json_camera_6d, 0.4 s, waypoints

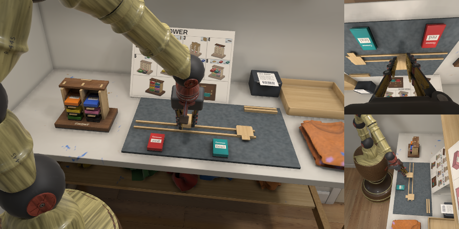R 50 24 961, 3 48 88, -99 -7 8, 27. Base. Camera 662, 3 -81 -58
{"arm": {"position": [0.050, 0.024, 0.961], "rotation": [-0.103, 0.873, -0.476, -0.994, -0.074, 0.079], "gripper": 0.027}, "base": [0.000, 0.000, 0.000]}

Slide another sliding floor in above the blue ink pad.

{"arm": {"position": [-0.103, 0.005, 0.937], "rotation": [-0.103, 0.872, -0.478, -0.994, -0.079, 0.069], "gripper": 0.017}, "base": [0.000, 0.000, 0.000]}
